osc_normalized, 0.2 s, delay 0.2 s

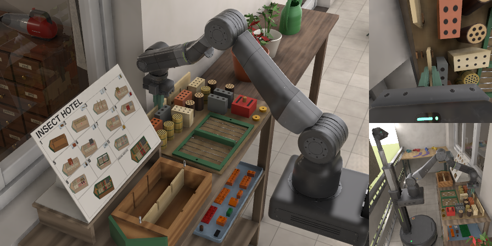R 703 -160 912, 4 -1 -100, -100 7 -4, 7. Base. Camera -94 1282 1995, 35 -74 -58, -90 -43 0

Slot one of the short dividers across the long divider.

[0.000, -0.005, 0.183, 0.000, 0.000, 0.000, 0.90, 0.000, 0.000, 0.000]
